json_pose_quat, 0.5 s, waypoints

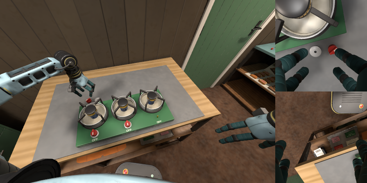R 274 -348 219, -1 0 -100, 0 100 0, 112, tips 19 -66 131, 19 66 131, -19 66 131, -19 -66 131. L 472 355 139, 0 -1 -100, -10 100 -1, 44, tips 19 30 131, 19 -30 131, -19 -30 131, -19 30 131. Base. Camera 128 9 610, 63 7 -77, 11 -99 0
{"right": {"position": [0.274, -0.348, 0.219], "rotation": [0.003, 0.000, -1.000, 0.000], "gripper": 0.112, "thumb": [0.019, -0.066, 0.131], "index": [0.019, 0.066, 0.131], "middle": [-0.019, 0.066, 0.131], "ring": [-0.019, -0.066, 0.131]}, "left": {"position": [0.472, 0.355, 0.139], "rotation": [0.001, 0.048, -0.999, 0.004], "gripper": 0.044, "thumb": [0.019, 0.030, 0.131], "index": [0.019, -0.030, 0.131], "middle": [-0.019, -0.030, 0.131], "ring": [-0.019, 0.030, 0.131]}, "base": [0.000, 0.000, 0.000]}

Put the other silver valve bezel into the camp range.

{"right": {"rotation": [0.001, 0.000, -1.000, 0.001]}, "left": {"position": [0.501, 0.403, 0.094], "rotation": [-0.002, 0.382, -0.924, 0.002], "index": [0.019, -0.029, 0.131], "middle": [-0.019, -0.031, 0.131], "ring": [-0.019, 0.031, 0.131]}}
